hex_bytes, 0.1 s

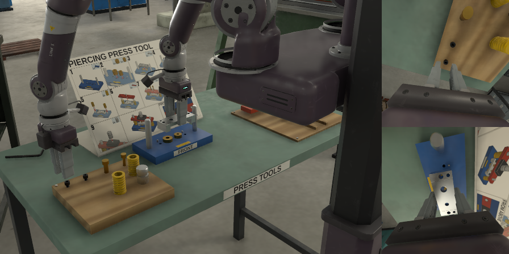R -54 525 1213, 0 100 0, -66 0 76, 44. L -323 545 945, 1 100 0, 74 -1 -67, 25. Base. Camera 594, -1 42 91, 100 2 0

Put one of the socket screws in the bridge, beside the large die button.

812828825800800800A4E800800800800800800BBE800800800
